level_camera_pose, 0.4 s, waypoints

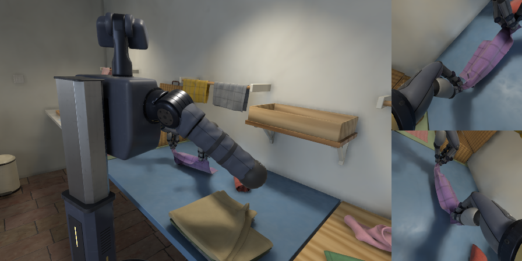R 51 440 1029, -1 100 6, -12 -6 99, 0, tips 13 45 125, 21 48 125, 2 53 127, -12 47 122, -28 49 110. L -109 440 1183, 4 100 2, -87 5 -49, 0, tips 15 -37 125, 23 -51 126, 5 -52 126, -13 -47 122, -28 -49 110. Base. Camera 556, 1 27 96, 100 -5 0
R513610507499600506488494599000t500500500i500500500m500500500r500500500l500500500 L473610546504600502413505451000t500500500i500500500m500500500r500500500l500500500 B500500500

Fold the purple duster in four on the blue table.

R519595514502600506498494600000t506533482i498483492m503487493 L477595552505600504415507448000t505463481i496519491m500511494l500499500
